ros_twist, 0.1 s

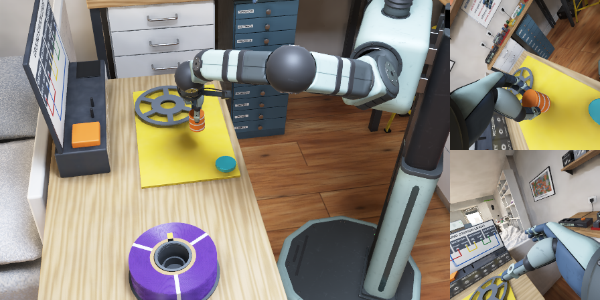R 492 -184 289, 52 81 -27, 86 -47 21, 81, tips 13 -10 103, 18 89 104, 3 90 105, -11 90 102. L 486 239 140, 0 -1 -100, -37 93 -1, 34, tips 13 -14 105, 20 -61 105, 5 -61 105, -8 -36 47. Base. Camera 75 1264 974, 23 -72 -66, -95 -32 1

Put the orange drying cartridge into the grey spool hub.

right_twist: {linear: {x: 0.000, y: 0.000, z: 0.000}, angular: {x: 0.00, y: 0.00, z: 0.00}}
right_gripper: {position: 0.081}
right_thumb: {thumb_x: 0.000, thumb_y: 0.000, thumb_z: 0.000}
right_index: {index_x: 0.000, index_y: 0.000, index_z: 0.000}
right_middle: {middle_x: 0.000, middle_y: 0.000, middle_z: 0.000}
right_ring: {ring_x: 0.000, ring_y: 0.000, ring_z: 0.000}
left_twist: {linear: {x: -0.058, y: 0.233, z: 0.000}, angular: {x: -0.03, y: -0.02, z: 0.22}}
left_gripper: {position: 0.020}
left_thumb: {thumb_x: 0.000, thumb_y: 0.000, thumb_z: 0.000}
left_index: {index_x: 0.000, index_y: 0.000, index_z: 0.000}
left_middle: {middle_x: 0.000, middle_y: 0.000, middle_z: 0.000}
left_ring: {ring_x: 0.000, ring_y: 0.000, ring_z: 0.000}
cmd_vel: {linear: {x: 0.000, y: 0.000}, angular: {z: 0.00}}
